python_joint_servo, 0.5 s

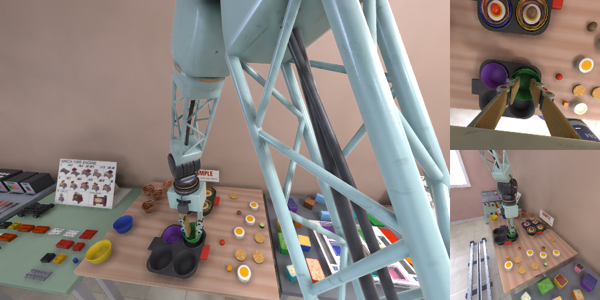R joints -42 27 123 1 30 43, 480 407 934, 0 1 -100, -4 -100 -1, 36. Torso joints 67. Base. Camera 71 221 1528, 89 11 -44, 12 -99 0
arm.servo_j([-0.731, 0.463, 2.150, 0.015, 0.526, 0.755])
arm.gripper.move(0.036)
torso.move(0.067)
base.move(0.000, 0.000, 0.000)

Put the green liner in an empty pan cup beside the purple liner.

arm.servo_j([-0.734, 0.504, 2.163, 0.004, 0.475, 0.765])
